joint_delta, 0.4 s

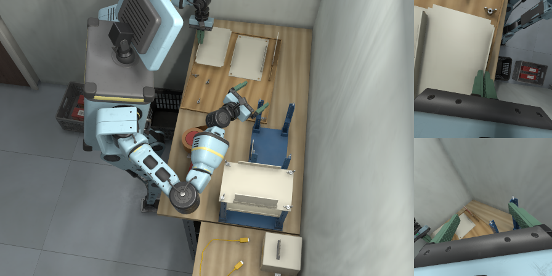R joints 102 58 -80 127 -141 36 64, 527 -116 340, 75 61 -26, 60 -79 -14, 110. L joints 31 79 -26 112 -84 83 -82, 345 397 72, -10 -33 -94, -96 29 0, 3. Torso joints 484. Base. Camera 298 -1035 1778, 2 46 -89, 100 -8 -2

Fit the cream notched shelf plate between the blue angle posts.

R499500500500500500500500 L529522525517540536517497 B500500500
